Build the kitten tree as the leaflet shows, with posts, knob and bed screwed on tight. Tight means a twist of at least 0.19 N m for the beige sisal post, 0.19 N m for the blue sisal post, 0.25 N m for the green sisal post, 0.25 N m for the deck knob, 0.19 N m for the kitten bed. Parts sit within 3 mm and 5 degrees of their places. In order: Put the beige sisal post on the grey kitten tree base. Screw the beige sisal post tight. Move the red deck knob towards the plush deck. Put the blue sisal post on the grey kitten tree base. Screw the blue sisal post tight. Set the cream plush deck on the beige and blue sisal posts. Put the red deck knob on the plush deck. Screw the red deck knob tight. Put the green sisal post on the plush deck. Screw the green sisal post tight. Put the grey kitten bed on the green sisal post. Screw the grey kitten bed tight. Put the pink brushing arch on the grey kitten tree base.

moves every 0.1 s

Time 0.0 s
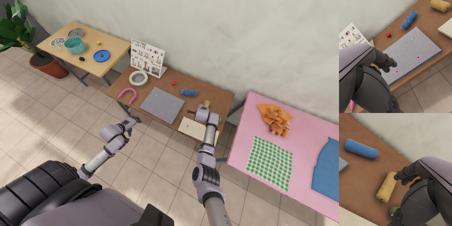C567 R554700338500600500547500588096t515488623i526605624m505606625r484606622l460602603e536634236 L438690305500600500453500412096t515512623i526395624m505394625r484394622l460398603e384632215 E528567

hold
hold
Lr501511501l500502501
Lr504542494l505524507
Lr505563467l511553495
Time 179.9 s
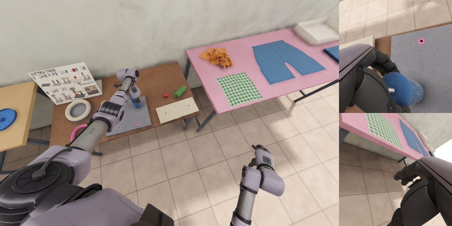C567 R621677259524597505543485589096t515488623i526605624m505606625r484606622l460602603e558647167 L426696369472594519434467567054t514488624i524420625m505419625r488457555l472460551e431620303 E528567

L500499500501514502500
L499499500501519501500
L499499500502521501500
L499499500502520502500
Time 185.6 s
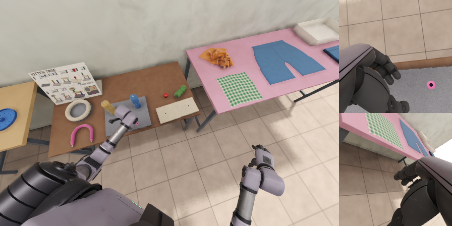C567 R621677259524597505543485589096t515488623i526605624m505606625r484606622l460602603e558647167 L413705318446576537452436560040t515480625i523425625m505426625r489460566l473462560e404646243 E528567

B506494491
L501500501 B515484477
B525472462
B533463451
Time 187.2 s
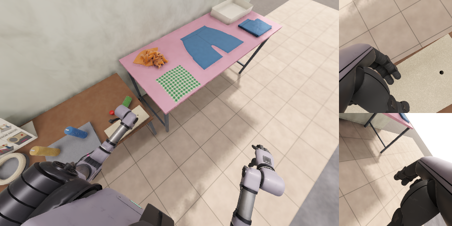C567 R621677259524597505543485589096t515488623i526605624m505606625r484606622l460602603e558647167 L413705318446575537452436560040t515481625i523425625m505426625r489460566l473462560e404646243 E528567

B546485453
B535489464
B521494479
hold
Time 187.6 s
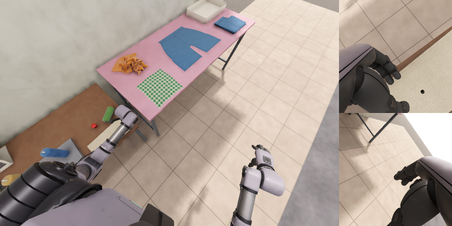C567 R622676259524597505543484589096t515488623i526605624m505606625r484606622l460602603e558647166 L414705318446576537451436560040t515481625i523425625m505426625r489460566l473462560e404646243 E528567

hold
hold
hold
hold
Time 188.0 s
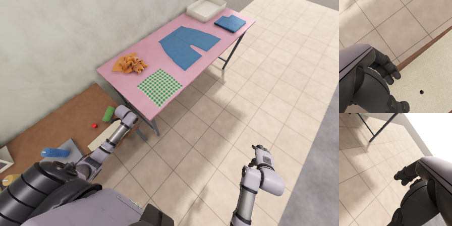C567 R621677259524597505543485589096t515488623i526605624m505606625r484606622l460602603e558647167 L413705318446576537451436560040t515481625i523425625m505426625r489460566l473462560e404646243 E528567

hold
hold
L494508489502499501500
L487516476505498502500
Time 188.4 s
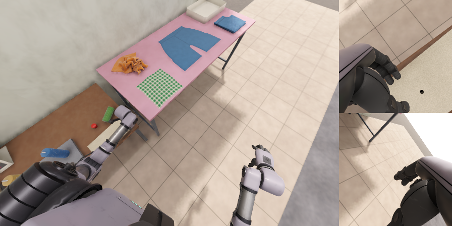C567 R621677259524597505543485589096t515488623i526605624m505606625r484606622l460602603e558647167 L412706317445575538451435558040t515481625i523425625m505426625r489460566l473462560e403646241 E528567

L481521463507497502500
L478521458509497501500
L477519455509498501500
L477516454509499501500
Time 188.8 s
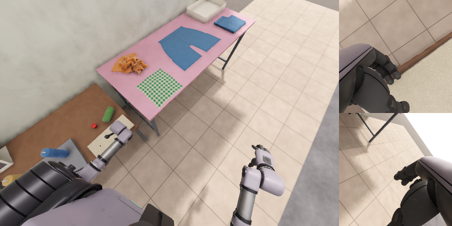C567 R621677259524597505543485589096t515488623i526605624m505606625r484606622l460602603e558647167 L403715300442569544451428548040t515481625i523425625m505426626r489460566l473462560e395641222 E528567

L481516461508499500500
L485518468506500500500
L491520482
L496522493501500500500
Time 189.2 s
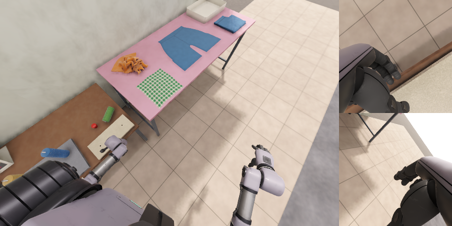C567 R621677259524597505543485589096t515488623i526605624m505606625r484606622l460602603e558647167 L397722286441564549451423542040t515481625i523425625m505426626r489460566l473462560e393636209 E528567

L499514500
hold
hold
L500500500
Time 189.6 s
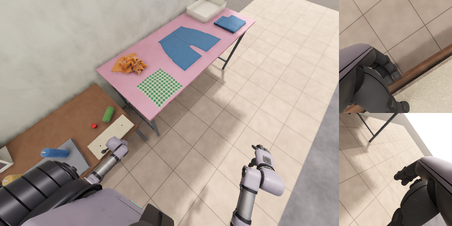C567 R621677259524597505543485589096t515488623i526605624m505606625r484606622l460602603e558647167 L396726286441564549451423541040t515481625i523425625m505426626r489460566l473462560e395637209 E528567

L500500501
L497503504
L492505508
L490504510
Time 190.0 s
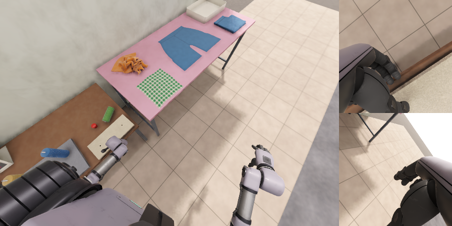C567 R621677259524597505543485589096t515488623i526605624m505606625r484606622l460602603e558647167 L395727288441564549451423541040t515481625i523425625m505426626r489460566l473462560e394637211 E528567

L490502509
L490501508
L491500508
L491500507
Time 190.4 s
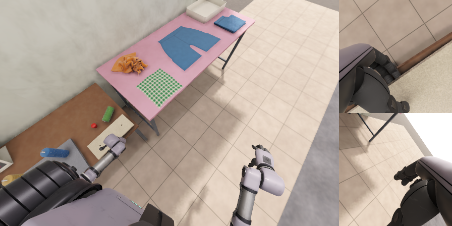C567 R621677259524597505543485589096t515488623i526605624m505606625r484606622l460602603e558647167 L392728291442565549450424542041t515481625i523425625m505425625r489460566l473462560e390636215 E528567

L492501507
hold
Lm500503500
Lt500498500i500502500m500501500
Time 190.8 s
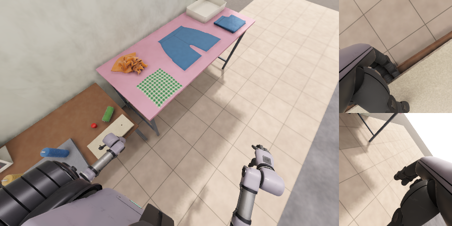C567 R621677259524597505543485589096t515488623i526605624m505606625r484606622l460602603e558647167 L392727291443567548449425543041t515481625i523425625m505424625r489460566l473462560e389636216 E528567

Lt500495500i500505500m500504500
Lt500495500
Lt500495500i500502500
Lt500496500i500499500
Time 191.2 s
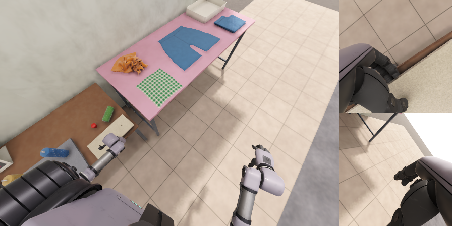C567 R621677259524597505543485589096t515488623i526605624m505606625r484606622l460602603e558647167 L392728291443567548449425543033t515475625i523428626m505424624r489460566l473462560e389636216 E528567

Lt500496500i500499500
Lt500496500
Lt500496500
Lt500496500
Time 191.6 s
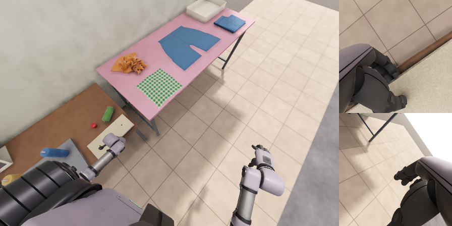C567 R621677259524597505543485589096t515488623i526605624m505606625r484606622l460602603e558647167 L392728291443567548449425543029t515470625i523427626m505424625r489460566l473462560e389636216 E528567

Lt500496500
Lt500496500m500500501
Lt500496500m500499501
Lt500496500
Lt500496500m500499501
Lt500494498i500505499m500503500r500500499l500500499
Lt502480491i499512497m500510498r500500497l500500498
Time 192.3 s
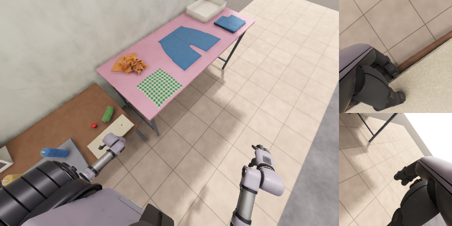C567 R621677259524597505543485589096t515488623i526605624m505606625r484606622l460602603e558647167 L392727291443567548449425543024t515464625i523427626m505423625r489460566l473462560e389636216 E528567

Lt504468483i498519495m500517495l500500497
Lt505467481i498520494m500518495r500500497
Lt505470483i498521494m500512496r500500497l500500498
Lr500500497l500500498
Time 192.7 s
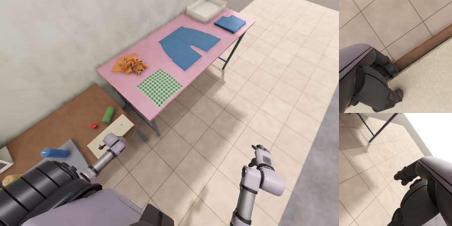C567 R621677259524597505543485589096t515488623i526605624m505606625r484606622l460602603e558647167 L390727292441564549451423541015t515459622i523429625m505428624r489460562l473462557e390636216 E528567

Lr500500497l500500498
L500500499501500501500r500499497l500500498
L501498498503500504500
L502495498505500506500t505472484m500512496r500499498l500499498
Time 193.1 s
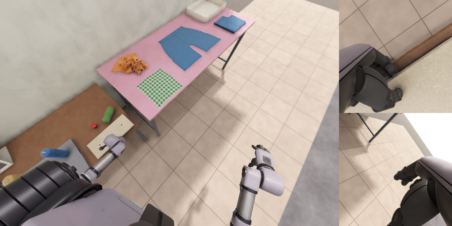C567 R621677259524597505543485589096t515488623i526605624m505606625r484606622l460602603e558647167 L390727292439560551454420539013t515457621i523430625m505428624r488459558l473462554e392637214 E528567

L503493499506500507500
L502493499506500508500t505475487r500499498l500499498
L501494499506500507500t505475487i498521494m500513496
L501494499506500507500
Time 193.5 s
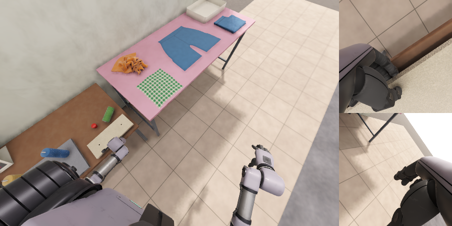C567 R621677259524597505543485589096t515488623i526605624m505606625r484606622l460602603e558647167 L390724292433549556462413531010t515455621i522431625m505429623r488458556l473461552e396638210 E528567

L501494499506501507500t505475487m500513496r500499499l500499499
L502494499506501508500t506473486
L501494499506500508500
L501493499506500507500
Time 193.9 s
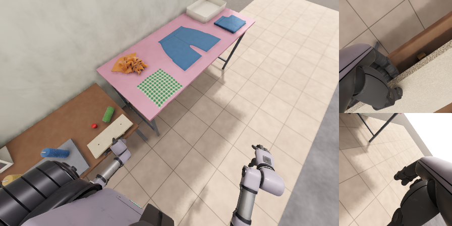C567 R621677259524597505543485589096t515488623i526605624m505606625r484606622l460602603e558647167 L391721292428536560473407523009t515456622i522432625m505431623r488457555l472460551e401639207 E528567

L501493499506500507500
L501494499506500508500
L501494500507500508500
L501493500507500507500
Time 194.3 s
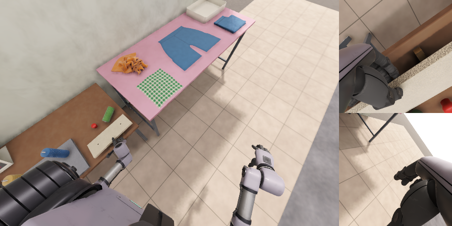C567 R621677259524597505543485589096t515488623i526605624m505606625r484606622l460602603e558647167 L391718291426524562481403516009t515456622i522432625m505432623r488457555l472460551e405640205 E528567

L500493499506500507500t505472484m500510497
L501494499506500508500
L501494500507501508500
L501494500507501508500
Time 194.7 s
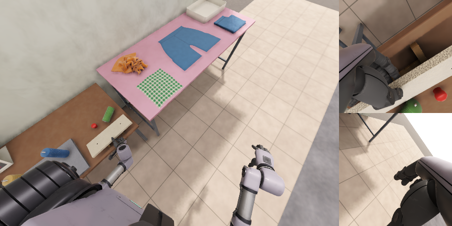C567 R621677259524597505543485589096t515488623i526605624m505606625r484606622l460602603e558647167 L391715291424509564493400506010t515457623i522433625m505432623r488457555l472460551e407641204 E528567

L500494500507500509500t506470483
L500493500507500509500
L500494500507500508500
L500494500507500508500
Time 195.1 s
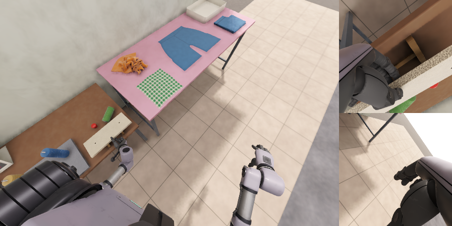C567 R621677259524597505543485589096t515488623i526605624m505606625r484606622l460602603e558647167 L391712291424494564504400496010t515457623i522432625m505432623r488457555l472460551e409641204 E528567

L500493500508500509500
L500493501508500509500
L499494500506500508500
L499496500504500505500
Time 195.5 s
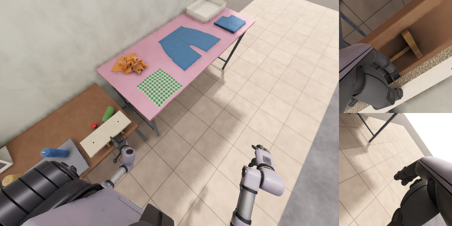C567 R621677259524597505543485589096t515488623i526605624m505606625r484606622l460602603e558647167 L392709291425479563516402487010t515457623i522432625m505432623r488457555l472460551e411643205 E528567

hold
hold
hold
hold
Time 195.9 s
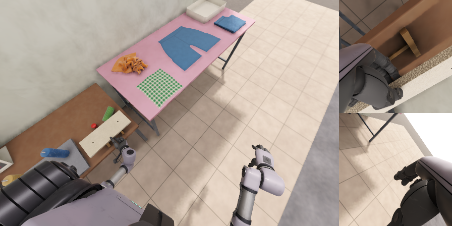C567 R621677259524597505543485589096t515488623i526605624m505606625r484606622l460602603e558647167 L392709291425478563517402486010t515457623i522432625m505432623r488457555l472460551e411643206 E528567

hold
L498498501
hold
hold
